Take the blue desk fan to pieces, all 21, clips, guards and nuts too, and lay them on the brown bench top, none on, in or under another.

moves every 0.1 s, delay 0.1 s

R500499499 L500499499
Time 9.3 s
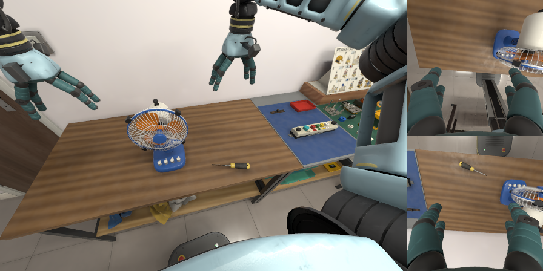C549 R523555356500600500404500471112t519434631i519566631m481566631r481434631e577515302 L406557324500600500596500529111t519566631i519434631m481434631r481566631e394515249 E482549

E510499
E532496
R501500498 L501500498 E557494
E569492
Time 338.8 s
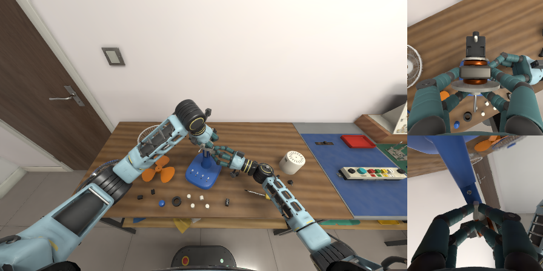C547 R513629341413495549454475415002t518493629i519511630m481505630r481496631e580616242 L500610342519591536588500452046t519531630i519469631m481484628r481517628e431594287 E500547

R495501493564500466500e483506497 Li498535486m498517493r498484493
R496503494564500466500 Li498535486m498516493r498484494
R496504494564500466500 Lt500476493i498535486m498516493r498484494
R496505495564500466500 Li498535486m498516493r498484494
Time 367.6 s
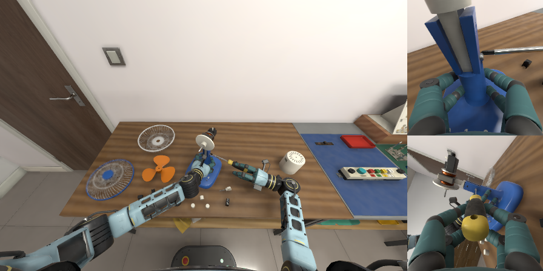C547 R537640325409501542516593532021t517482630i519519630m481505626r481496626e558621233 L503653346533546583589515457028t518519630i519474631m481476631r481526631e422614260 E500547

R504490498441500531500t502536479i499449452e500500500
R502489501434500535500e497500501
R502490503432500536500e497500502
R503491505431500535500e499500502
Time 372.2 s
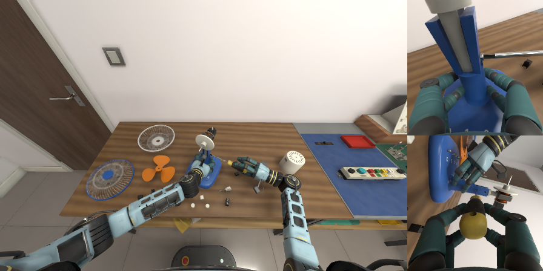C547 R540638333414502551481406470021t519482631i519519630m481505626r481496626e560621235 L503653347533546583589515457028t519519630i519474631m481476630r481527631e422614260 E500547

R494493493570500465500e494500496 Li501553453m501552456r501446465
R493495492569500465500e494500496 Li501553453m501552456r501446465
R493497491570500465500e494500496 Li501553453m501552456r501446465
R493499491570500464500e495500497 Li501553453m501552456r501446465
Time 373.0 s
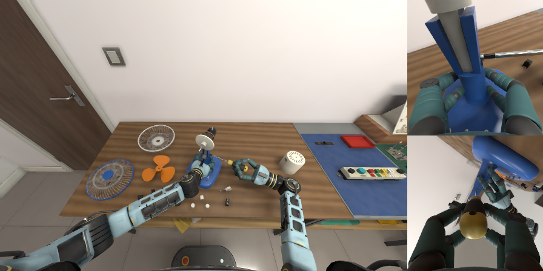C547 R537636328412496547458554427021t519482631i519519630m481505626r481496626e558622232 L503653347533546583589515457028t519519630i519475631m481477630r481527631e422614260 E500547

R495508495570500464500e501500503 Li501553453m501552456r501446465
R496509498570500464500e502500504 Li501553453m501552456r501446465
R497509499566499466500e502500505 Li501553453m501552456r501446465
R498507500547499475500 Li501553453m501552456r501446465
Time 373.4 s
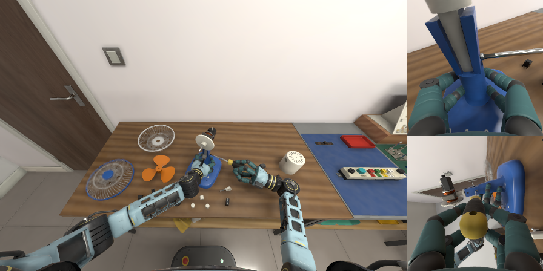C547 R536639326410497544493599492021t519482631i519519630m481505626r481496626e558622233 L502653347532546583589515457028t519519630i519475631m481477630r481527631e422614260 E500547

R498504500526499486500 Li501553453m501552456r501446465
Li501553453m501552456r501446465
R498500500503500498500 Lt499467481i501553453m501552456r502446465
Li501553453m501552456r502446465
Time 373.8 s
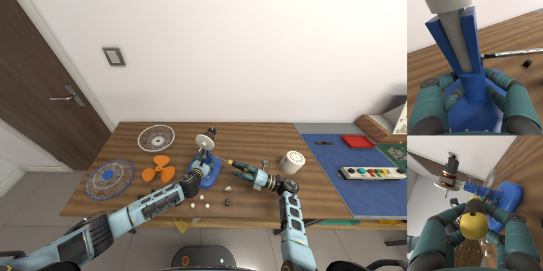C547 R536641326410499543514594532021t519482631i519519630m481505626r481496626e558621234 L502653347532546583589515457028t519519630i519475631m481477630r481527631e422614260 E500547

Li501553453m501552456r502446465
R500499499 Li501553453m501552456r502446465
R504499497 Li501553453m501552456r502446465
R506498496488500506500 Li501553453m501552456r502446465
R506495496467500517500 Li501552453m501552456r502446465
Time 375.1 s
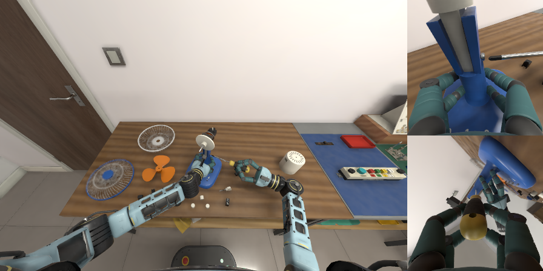C547 R539636327412496547457549424021t519482631i519519630m481505626r481496626e559622232 L503653347533546583589514457028t519519630i519475630m481477630r481527631e422614260 E500547

R504500508431500536500e505500503 Li501552454m501552456r502445465
R504502508431500535500e505499504 Lt499466481i501552454m501552456r502445465
R504504507431500535500e506499504 Li501552454m501552456r502445465
R504506506431500535500e506499505 Li501552454m501552456r502445465
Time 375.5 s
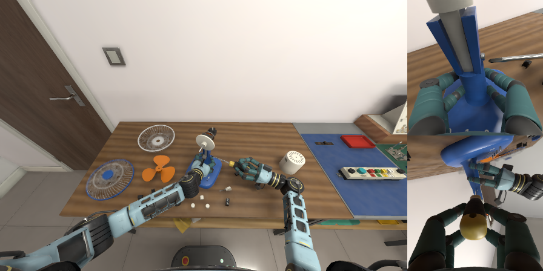C547 R541636330414498550454463419021t519482631i519519630m481505626r481496626e560621232 L503653347533546583589514457028t519519630i519475630m481477630r481527631e422614260 E500547

R503508505431501536500 Li501552454m501552456r502445465
R502509503431501536500 Li501552454m501552456r502445465
R500509501431500536500 Li501552454m501552456r502445465
R500510498431500535500e506500504 Li501552454m501552456r502445465
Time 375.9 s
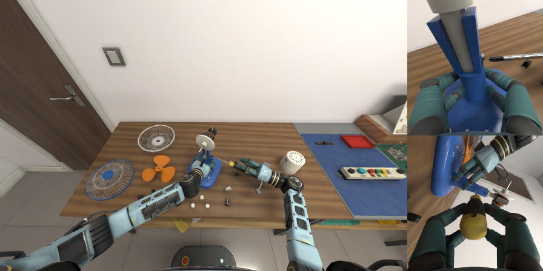C547 R542638331414501551479408467021t519482631i519519630m481505626r481496626e562621234 L503653347533546583589514457028t519520630i519475630m481477630r481527631e422614260 E500547

R499509496431500535500 Li501552454m501552456r502445465
R498509495431500535500 Li501552454m501552456r502445465
R496507494431500536500 Li501552454m501552457r502445465
R496506492431500536500e503499500 Li501552454m501552457r502445465
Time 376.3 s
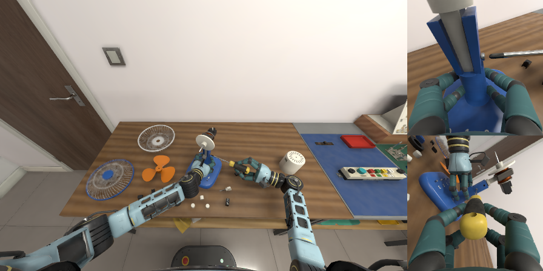C547 R542642331413505548524418551021t519482631i519519630m481505626r481496626e565621234 L503653346533546583589514457028t519520630i519475630m481477630r481527631e422614260 E500547

R496503492443500529500e501500499 Li501552454m501552457r502445465
R498501494464500518500 Li501552454m501552457r502445465
Li501552454m501552457r502445465
R499500499495500503500 Li501552454m501552457r502445465
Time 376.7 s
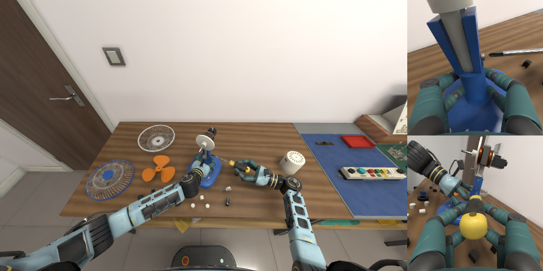C547 R540643329411505545543479588021t519482631i519519630m481505626r481496626e566621234 L503653347533546583589514457028t519520630i519475630m481477630r481527631e422614260 E500547

Li501552454m501552457r502445465
Li501552454m501552457r502445465
Li501552454m501552457r502445465
Li501552454m501552457r502445465
Li501552454m501552457r502445465
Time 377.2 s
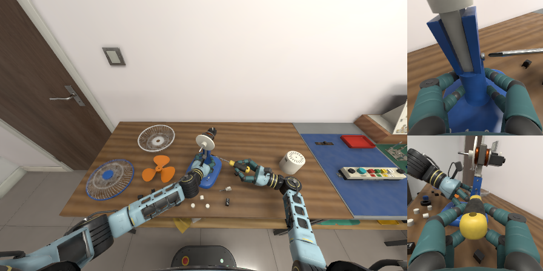C547 R540643329411505545544484589021t519482631i519519630m481505626r481496626e566621234 L503653347533546583589514457028t519520630i519475630m481477630r481527631e422614260 E500547

Li501552454m501552457r502445465
Li501552454m501552457r502445465
Li501552454m501552457r502445465
Li501552454m501552457r502445465
Li501552454m501552457r502445465
Rt499537478i501450453 Li501552454m501552457r502445465
R500499500500499500500 Li501552454m501552457r502445465
R499499502 Li501552454m502552457r502445465
R498499503500498499500 Li501552454m502552457r502445465
R496500503 Li501552454m502552457r502445465
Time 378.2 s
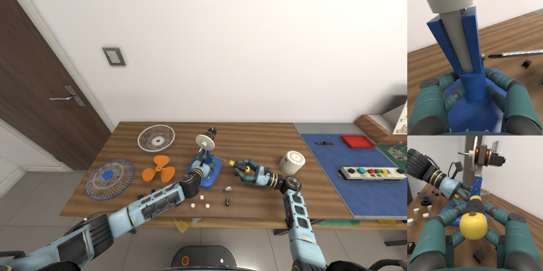C547 R540643329410504544543484589021t518482631i519519630m481505626r481496626e566621234 L503653347533546583589514457028t519520630i519475630m481477630r481527631e422614260 E500547

R495500502 Li501552454m502552457r502445465
R495499502503500498500 Li501552454m502552457r502445465
R496498504522500489500 Li501552454m502552457r502445465
R498496506543500478500 Li501552454m502552457r502445465
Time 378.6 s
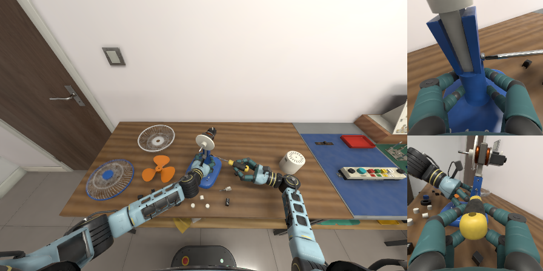C547 R539643330410505543542483589021t518482631i519519630m481505626r481496626e566621236 L503653347533546583589514457028t519519630i519475630m481477630r481527631e422614260 E500547

R499494508560500469500e494501500 Li501552454m502552457r502445465
R500492507567500465500e493501499 Li501552454m502552457r502445465
R499490506569500464500e491501497 Li501552454m502552457r502445465
R498489504569500464500e492501496 Li501552454m502552457r502445465
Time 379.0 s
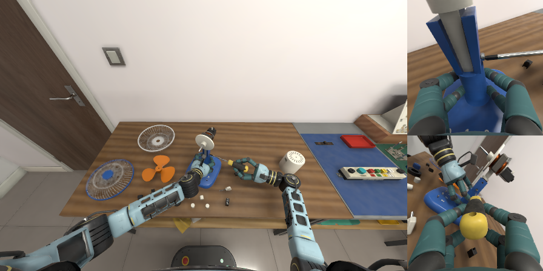C547 R540642332412506546528428563021t518482631i519519630m481505626r481496626e565621236 L502653347532546583589514457028t519519630i519475631m481477630r481527631e422614260 E500547

R497489502570501464500e491501494 Li501552454m502552457r502445465
R496489499570500464500e491501494 Li501552454m502552457r502445465
R495489497570500465500e490501493 Li501552454m502552457r502445465
R494490495570500465500e490501494 Li501552454m502552457r502445465
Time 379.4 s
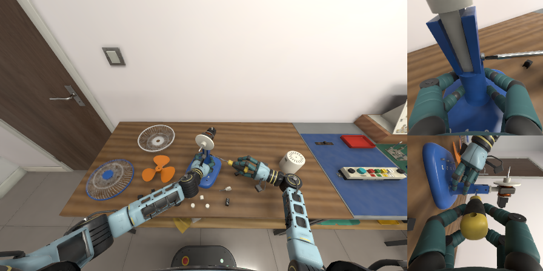C547 R540639333414505551489401491021t518482631i519519630m481505626r481496626e563621234 L502653347532546583589514457028t519519630i519475631m481477630r481527631e422614260 E500547

R494491494570500465500e490500495 Li501552454m502552457r502445465
R493493493570500465500e490500495 Li501552454m502552457r502445465
R494496491570501465500e491500496 Li501552454m502552457r502445465
R493498490570500465500e492500497 Li501552454m502552457r502445465
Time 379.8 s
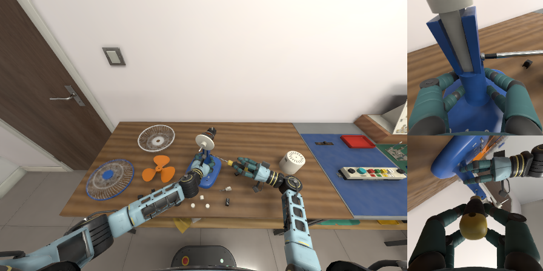C547 R539636331415500552459439432021t518482631i519519630m481505626r481496626e560621232 L502653347533546583589514457028t519519630i519475630m481477630r481527631e422614260 E500547

R493501490570500465500e494500499 Li501552454m502552457r502445465
R493503491570500464500e496500501 Li501552454m502552457r502445465
R494505492570500465500e498500502 Li501552454m502552457r502445465
R495506493570500465500e499500504 Li501552454m502552457r502445465
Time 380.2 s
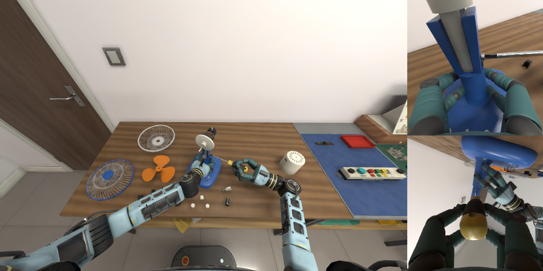C547 R538635328413495550451523416021t518482631i519519630m481505626r481496626e558622231 L502653347533546583589514457028t519519630i519475630m481477630r481527631e422614260 E500547

R495508495570500465500e500500506 Li501552454m502552457r502445465
R496509497570500464500e502500507 Li501552454m502552457r502445465
R498510499569500464500e503500508 Li501552454m502552457r502445465
R499510500566500466500e504500508 Li501552454m502552457r502445465
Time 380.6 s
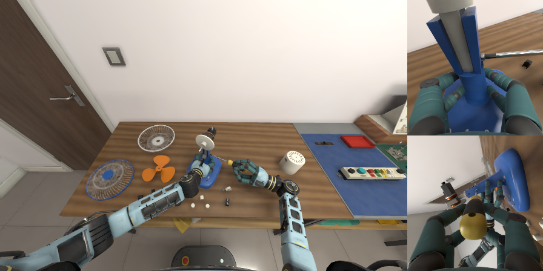C547 R536638326411494545481595474021t518482631i519519630m481505626r481496626e558622232 L503653347533546583589514457028t519519630i519475630m481477630r481527631e422614260 E500547

R499507501547499476500 Li501552454m502552457r502445465
R499504500526499487500 Li501552454m502552457r502445465
Li501552454m502552457r502445465
R498500500503500498500 Li501552454m502552457r502445465
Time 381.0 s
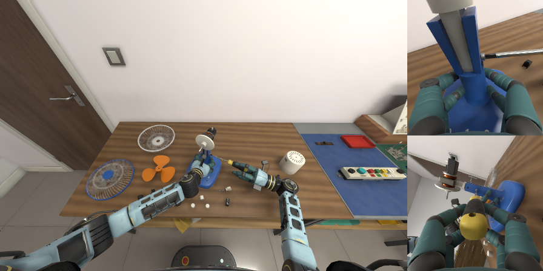C547 R536641326409497542510595530021t518482631i519519630m481505626r481496626e559621234 L503653347533546583589514457028t519519630i519475630m481477630r481527631e422614260 E500547

Li501552454m502552457r502445465
Li501552454m502552457r502445465
R500500499 Li501552454m502552457r502445465
R504500497 Li501552454m502552457r502445465
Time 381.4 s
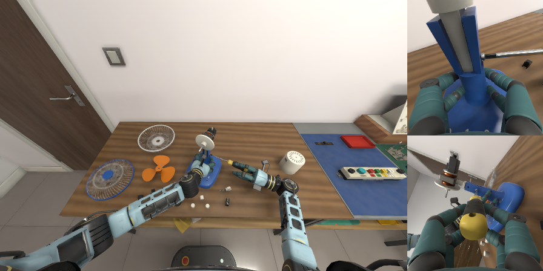C547 R536641326409497542513593534021t518482631i519519630m481505626r481496626e559621234 L502653347533546583589514457028t519519630i519475630m481477630r481527631e422614260 E500547

R506498495488500506500 Li501552454m502552457r502445465
R506494494467500517500 Li501552454m502552457r502445465
R504491495447500527500e498500493 Li501552454m502552457r502445465
R502489498436500533500e496500494 Li502552454m502552457r502445465
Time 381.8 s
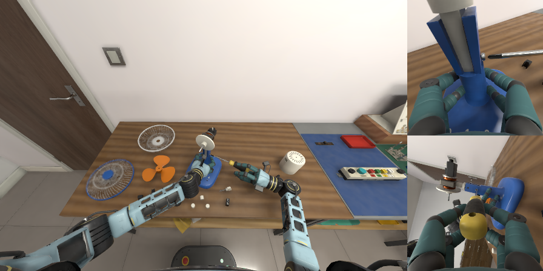C547 R538640325410496543503599515021t518482631i519519630m481505626r481496626e560621233 L503653347533546583589514457028t519520630i519475630m481477630r481527631e422614260 E500547

R502490501432500535500e496500495 Li502552454m502552457r502445465
R502490503431500536500e498500495 Li502552454m502552457r502445465
R503491505431500536500e500500496 Li502552454m502552457r502445465
R503492506432500536500e501500497 Li502552454m502552457r502445465
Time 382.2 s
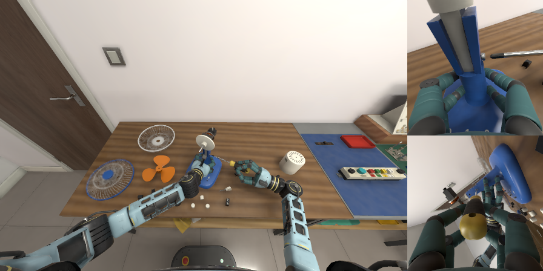C547 R539637325412494547465575443021t518482631i519519630m481505626r481496626e559621231 L503653347533546583589514457028t519520630i519475630m481477630r481527631e422614260 E500547

R504495507432500536500e503500498 Li502552454m502552457r502445465
R504497508431500536500e504500500 Li502552454m502552457r502445465
R505499509431500536500e506500502 Li502552454m502552457r502445465
R505501509431500535500e507500503 Li502552454m502552457r502445465
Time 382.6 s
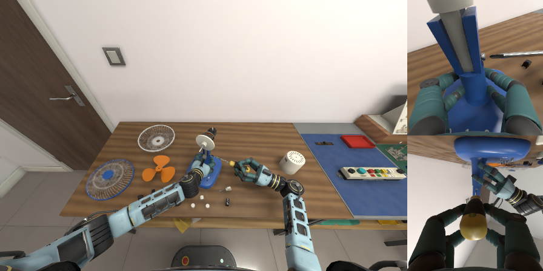C547 R540635328414495551449506414021t518482631i519519630m481505626r481496626e560621230 L503653347533546583589514457028t519520630i519475630m481477630r481527631e422614260 E500547

R505503508431500535500e508500504 Li502552454m502552457r502445465
R504506507431500535500e509499505 Li502552454m502552458r502445465
R503507505431500536500e509499506 Li502552454m502552458r502445465
R502509504431500536500e510499506 Li502552454m502552458r502445465
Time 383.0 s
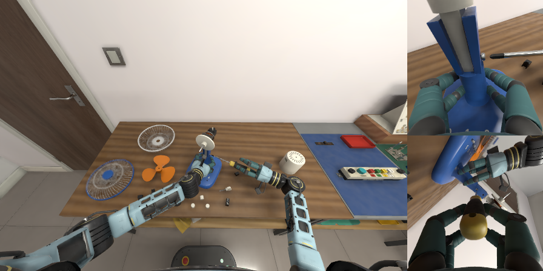C547 R542637331415502552468419450021t518482631i519519630m481505626r481496626e562621231 L503653347533546583589514457028t519520630i519475630m481477630r481527631e422614260 E500547

R501510502431500535500e509499506 Li502552454m502552458r502445465
R500510500431500535500e509499506 Li502552454m502552458r502445465
R499510498431500535500e508498505 Li502552454m502552458r502445465
R498509496431500535500t501537478i499450454e507498504 Li502552454m502552458r502445465
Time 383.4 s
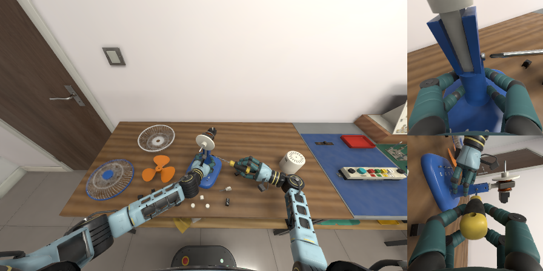C547 R542640332413506549508404525021t518482631i519519630m481505626r481496626e566621233 L503653347533546583589514457028t519520630i519475630m481477630r481527631e422614260 E500547

R497508494431500535500i499450454e506499503 Li502552454m502552458r502445465
R496507492431500536500i499450454e505499501 Li502552454m502552458r502445465
R496504492442500530500i499450454e504499500 Li502552454m502552458r502445465
R498502495463500518500i499450454 Li502552454m502552458r502445465
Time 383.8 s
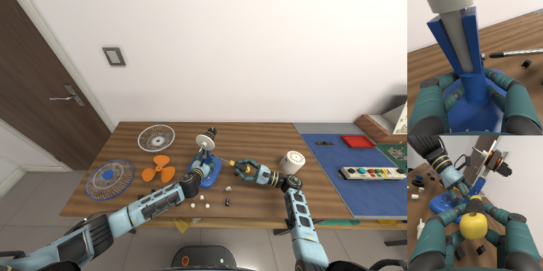C547 R541643330411506544539460583021t519482631i519519630m481505626r481496626e568621234 L503653347533546583589514457028t519520630i519475630m481477630r481527631e422614260 E500547

Ri499450454 Li502552454m502552458r502445465
Ri499450454 Li502552454m502552458r502445465
R500500499i499450454 Li502552454m502552458r502445465
Ri499450454 Li502552454m502552458r502445465
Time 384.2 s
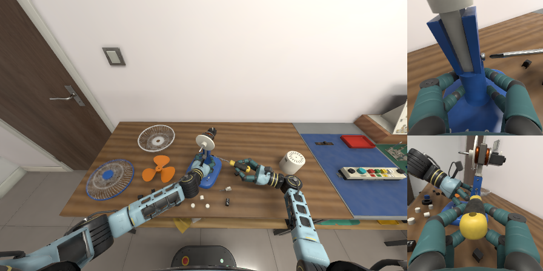C547 R541643329410506543542484589021t519482631i519519630m481505626r481496626e569620234 L503653347533546583589514457028t519520630i519475630m481477630r481527631e422614260 E500547

Ri499450454 Li502552454m502552458r502445465
Ri499450454 Li502552454m502552458r502445465
R499499499500500501500i499450454 Li502552454m502552458r502445465
Ri499450454 Li502552454m502552458r502445465
Ri499450454 Li502552454m502552458r502445465
Ri499450454 Li502552454m502552458r502445465
Ri499450454 Li502552454m502552458r502445465
Ri499450454 Li502552454m502552458r502445465
Ri499450454 Li502552454m502552458r502445465
R499500501i499450454 Li502552454m502552458r502445465
R498500502i499450454 Li502552454m502552458r502445465
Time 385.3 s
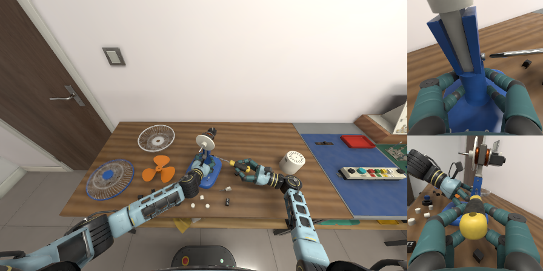C547 R541643329410505543542484589021t519482631i519519630m481505626r481496626e569620234 L503653347533546583589514457028t519520630i519475630m481477630r481527631e422614260 E500547

R496500502i499450454 Li502552454m502552458r502445465
R495500502i499450454 Li502552454m502552458r502445465
R495499502i499450454 Li502552454m502552458r502445465
R495499503504500498500i499450454 Li502552454m502552458r502445465
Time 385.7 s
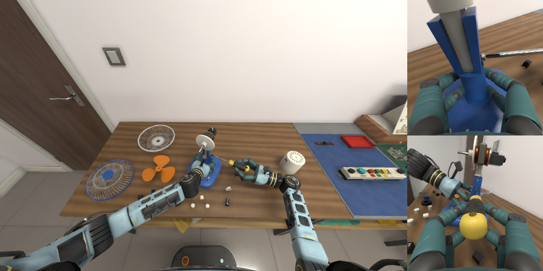C547 R540643330410505543542484589021t519482631i519519630m481505626r481496626e568620235 L503653347533546583589514457028t519520630i519475630m481477630r481527631e422614260 E500547

R497497504522500489500i499450454 Li502552454m502552458r502445465
R499496506543500478500i499450454 Li502552454m502552458r502445465
R501493507560500469500i499450454e495501500 Li502552454m502552458r502445465
R501492506567500465500i499450454e493501498 Li502552454m502552458r502445465
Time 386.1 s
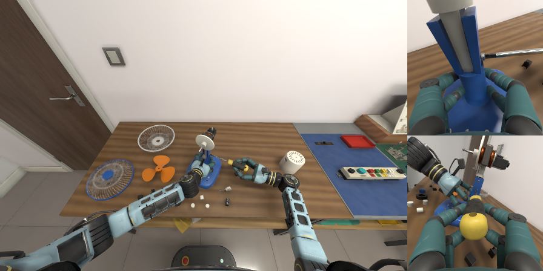C547 R539643331410505543540471587021t519482631i519519630m481505626r481496626e568621236 L502653347533546583589514457028t519519630i519475630m481477630r481527631e422614260 E500547

R500490504569500464500i499450454e491502496 Li502552454m502552458r502445465
R499489502570500464500i499450454e491502494 Li502552454m502552458r502445465
R498489501570500464500i499450454e490502493 Li502552454m502552458r502445465
R497489499570500464500i499450454e490501493 Li502552454m502552458r502445465
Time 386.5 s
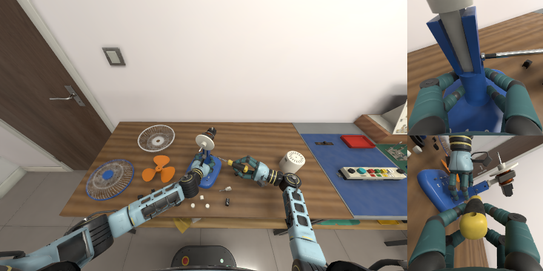C547 R540640333413506548510405530021t519482631i519519630m481505626r481496626e566621234 L502653347533546583589514457028t519519630i519475630m481477630r481527631e422614260 E500547

R496490496569500464500i499450454e489501492 Li502552454m502552458r502445465
R495491494570501464500i499450454e489501492 Li502552454m502552458r502445465
R494493493570501464500i499450454e489501493 Li502552454m502552458r502445465
R494494492570500464500i499450454e490501494 Li502552454m502552458r502445465
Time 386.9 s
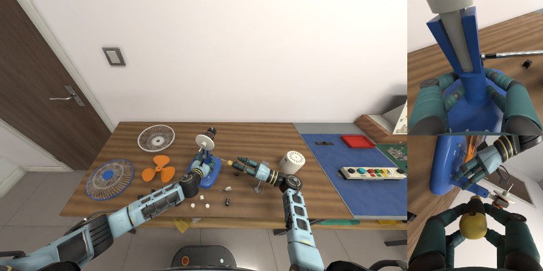C547 R540637332415503552470416455021t519482631i519519630m481505626r481496626e562621232 L502653347533546583589514457028t519519630i519475630m481477630r481527631e422614260 E500547

R494496491570500464500i499450454e490500496 Li502552454m502552458r502445465
R493498491570500464500i499450454e491500498 Li502552454m502552458r502445465
R493501491570500465500i499450454e493500500 Li502552454m502552458r502445465
R494504491570500465500i499450454e495500501 Li502552454m502552458r502445465
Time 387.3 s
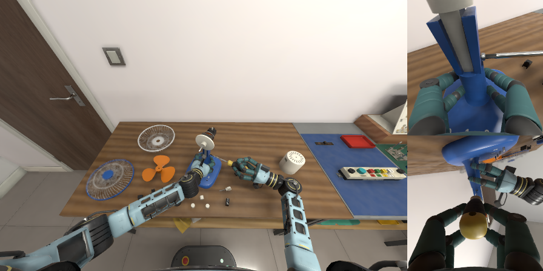C547 R538635330415498552450479416021t519482631i519519630m481505626r481496626e560621230 L502653347533546583589514457028t519519630i519475630m481477630r481527631e422614260 E500547

R494506492570500465500i499450454e497500503 Li502552454m502552458r502445465
R495508493570500464500i499450454e498500505 Li502552454m502552458r502445465
R496509495570500464500i499450454e500500507 Li502552454m502552458r502445465
R497509497570500464500i499450454e502500509 Li502552454m502552458r502445465
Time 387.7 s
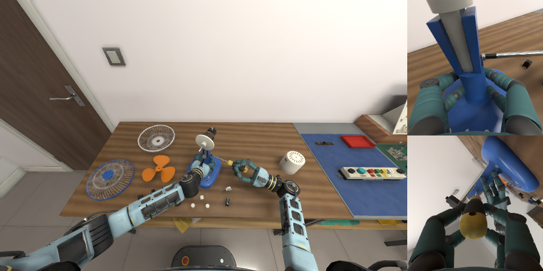C547 R537637326412494548463571441021t519482631i519519630m481505626r481496626e559622231 L502653347533546583589514457028t519519630i519475630m481477630r481527631e422614260 E500547

R498510499569500464500i499450454e503500510 Li502552454m502552458r502445465
R499509501566500466500i499450454e504500510 Li502552454m502552458r502445465
R499507501547500476500i499450454 Li502552454m502552458r502445465
R499503501527499486500i499450454 Li502552454m502552458r502445465
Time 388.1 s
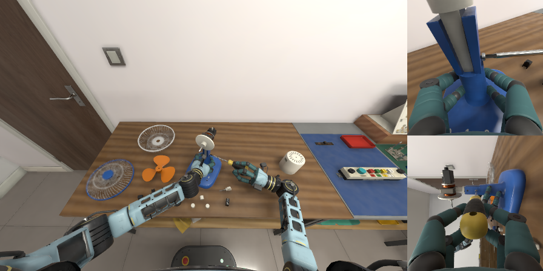C547 R536640326410495543500599512021t519482631i519519630m481505626r481496626e559621233 L502653347533546583589514457028t519519630i519475630m481477630r481527631e422614260 E500547

Ri499450454 Li502552454m502552458r502445465
R498500500i499450454 Li502552454m502552458r502445465
Ri499450454 Li502552454m502552458r502445465
Ri499450454 Li502552454m502552458r502445465
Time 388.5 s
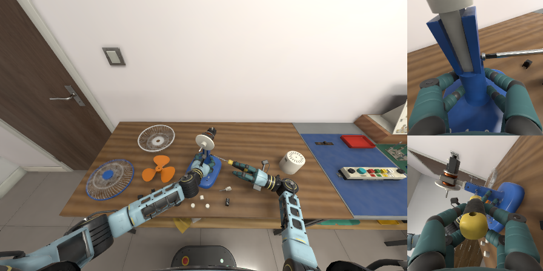C547 R537641326409496542512593534021t519482631i519519630m481505626r481496626e560621235 L502653347533546583589514457028t519519630i519475630m481477630r481527631e422614260 E500547

R500500499i499450454 Li502552454m502552458r502445465
R504500497i499450454 Li502552454m502552458r502445465
R506498495488500506500i499450454 Li502552454m502552458r502445465
R506495494467500517500i499450454 Lt499466480i502552454m502552458r502445464
R504492495447500527500i499450454e497500492 Li502552454m502552458r502445464
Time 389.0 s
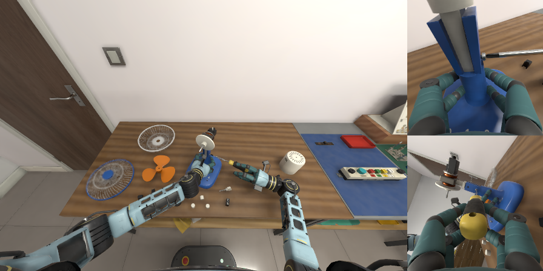C547 R538641325409496542509596528021t519482631i519519630m481505626r481496626e561621234 L503653347533546583589514457028t519520630i519475630m481477630r481527631e422614260 E500547

R502490498436500533500i499450454 Li502552454m502552458r502445464
R501489500432500535500i499450454 Li502552454m502552458r502445465
R501490502431500536500i499450454 Li502552454m502552458r502445465
R502490504431500536500i499450454e499500494 Li502552454m502552458r502445464
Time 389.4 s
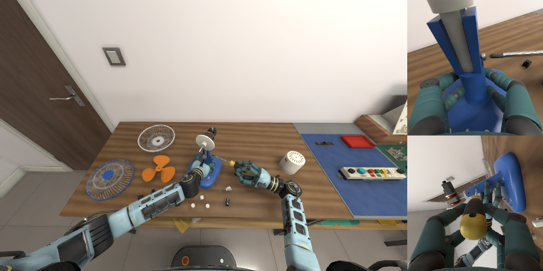C547 R539638325411494546473587459021t519482631i519519630m481505626r481496626e560621231 L503653347533546583589514457028t518520630i519475630m481477630r481527631e422614260 E500547

R503492506431500536500i499450454e500500496 Li502552454m502552458r502445464
R504494507431500535500i499450454e501500498 Li502552454m502552458r502445464
R504496508432500535500i499450454 Li502552454m502552458r502445464
R505498508432500535500i499450454 Li502552454m502552458r502445464
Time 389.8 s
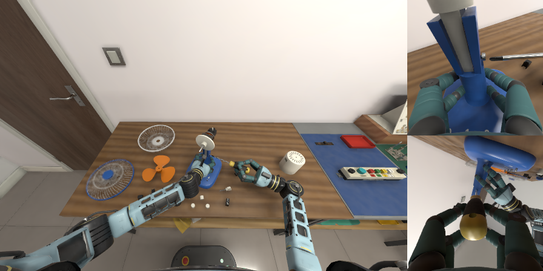C547 R540636327414496551449517415021t519482631i519519630m481505626r481496626e560621229 L503653347533546583589514457028t518520630i519475630m481477630r481527631e422614260 E500547

R505500508431501536500i499450454 Li502552454m502552458r502445464
R504502508431501536500i499450454e509499505 Li502552454m502552458r502445464
R504505507431501536500i499450454e509499507 Li502552454m502552458r502445464
R503507506431500536500i499450454e509499509 Li502552454m502552458r502445464
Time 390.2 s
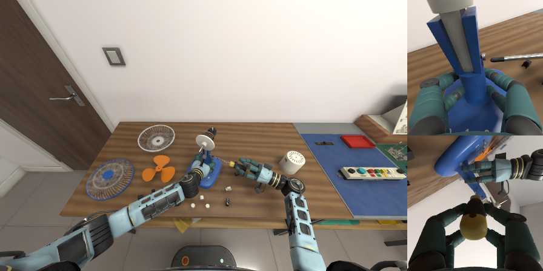C547 R541636330415501553460434436021t519482631i519519630m481505626r481496626e563621230 L503653347533546583589514457028t518520630i519475630m481477630r481527631e422614260 E500547

R503509504431500536500i499450454e511499509 Li502552454m502552458r502445464
R502510503431500535500i499450454e511499509 Li502552454m502552458r502445464
R501510501431500535500i499450454e510499509 Li502552454m502552458r502445464
R499510498431500535500i499450454e509499508 Li502552454m502552458r502445464
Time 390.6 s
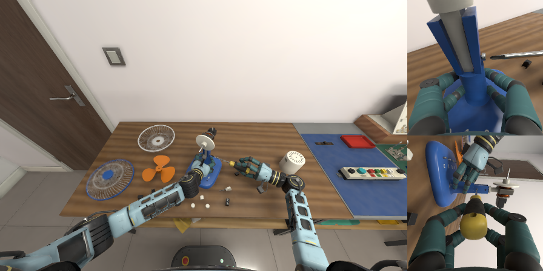C547 R542639332414506550497400507021t519482631i519519630m481505626r481496626e567621232 L503653347533546583589514457028t518520630i519475630m481477630r481527631e422614260 E500547

R498509496431500536500i499450454e508498506 Li502552454m502552458r502445464
R497508494431500536500i499450454e508498505 Li502552454m502552458r502445464
R497507493431500535500i499450454e507499503 Li502552454m502552458r502445464
R497505493443500529500i499450454e505499502 Li502552454m502552458r502445464e500500500
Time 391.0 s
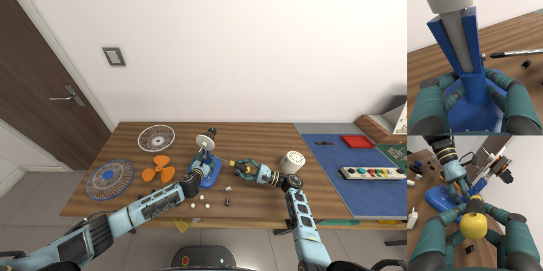C547 R542642330411506545533441574021t519482631i519519630m481505626r481496626e569620234 L503653347533546583589514457028t518520630i519475630m481477630r481527631e422614260 E500547

R498503495464500518500i499450454 Li502552454m502552458r502445464
Ri499450454 Li502552454m502552458r502445464
Ri499450454 Li502552454m502552458r502445464
R500499499499500501500i499450454 Li502552454m502552458r502445464
